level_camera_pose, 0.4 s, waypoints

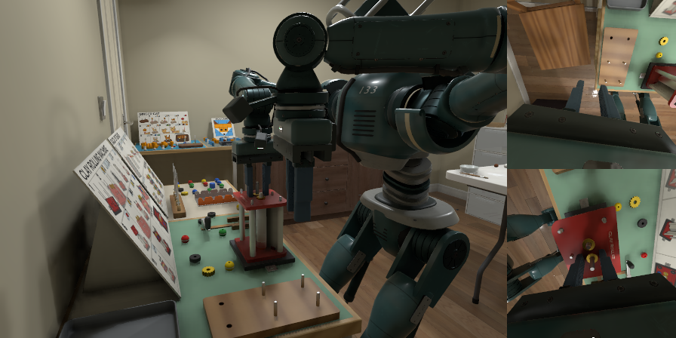R 8 216 731, 0 100 0, -95 0 -31, 28. L 59 145 412, 0 100 0, -14 0 99, 29. Base. Camera 372, 0 22 98, 100 1 0
R502554433500600500405500469028 L515536353500600500486500599029 B500500500

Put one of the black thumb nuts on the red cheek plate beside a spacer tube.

R501544432500600500405500468029
